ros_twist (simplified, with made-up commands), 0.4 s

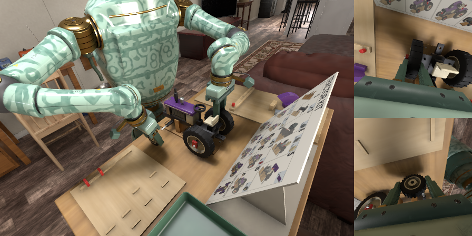R 392 -195 54, -5 30 -95, -99 -17 0, 63. L 504 30 106, 0 0 -100, 18 -98 0, 28. Base. Camera 829 -388 498, -64 45 -61, 63 77 -9

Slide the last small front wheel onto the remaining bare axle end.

right_twist: {linear: {x: -0.056, y: 0.080, z: -0.031}, angular: {x: -0.01, y: -0.01, z: 0.02}}
right_gripper: {position: 0.053}
left_twist: {linear: {x: 0.000, y: 0.000, z: 0.000}, angular: {x: 0.00, y: 0.00, z: 0.00}}
left_gripper: {position: 0.000}
cmd_vel: {linear: {x: 0.000, y: 0.000}, angular: {z: 0.000}}
